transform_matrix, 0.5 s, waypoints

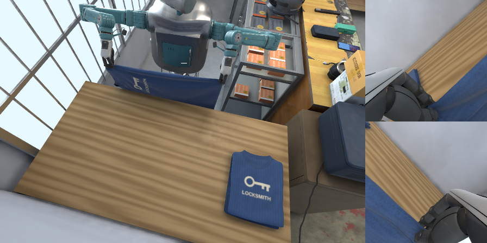R 435 -319 259, 6 0 -100, 100 2 6, 1, tips 14 35 125, 22 51 126, 3 51 128. L 425 292 260, 6 0 -100, -100 -2 -6, 0, tips 15 -35 125, 22 -50 126, 6 -50 125. Base. Camera 1151 172 1045, -49 -5 -87, -17 98 4
right matrix: -0.017 0.998 0.062 0.435 1.000 0.017 0.001 -0.319 0.000 0.062 -0.998 0.259; gripper: 0.001; thumb: 0.014 0.035 0.125; index: 0.022 0.051 0.126; middle: 0.003 0.051 0.128
left matrix: 0.017 -0.998 0.060 0.425 -1.000 -0.016 0.002 0.292 -0.001 -0.060 -0.998 0.260; gripper: 0.000; thumb: 0.015 -0.035 0.125; index: 0.022 -0.050 0.126; middle: 0.006 -0.050 0.125
base: 0.000 0.000 0.000

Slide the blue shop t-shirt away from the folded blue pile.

right matrix: -0.051 0.998 0.035 0.593 0.999 0.051 -0.001 -0.346 -0.003 0.035 -0.999 0.138; gripper: 0.000; thumb: 0.020 0.077 0.103; index: 0.018 0.024 0.111; middle: 0.006 0.034 0.117
left matrix: 0.050 -0.998 0.031 0.562 -0.999 -0.050 -0.003 0.263 0.004 -0.031 -1.000 0.139; thumb: 0.020 -0.076 0.103; index: 0.017 -0.022 0.109; middle: 0.005 -0.037 0.118
